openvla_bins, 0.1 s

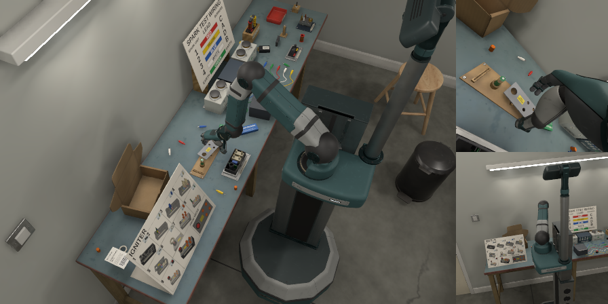R -68 -29 1883, 7 48 88, -88 -39 28, 70, tips 15 6 124, 21 90 126, 4 91 125. Base. Camera 1614, 0 -57 -82

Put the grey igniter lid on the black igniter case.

123 125 134 124 130 135 177 128 128 128 128 128 128 128 128 128 128 128 128
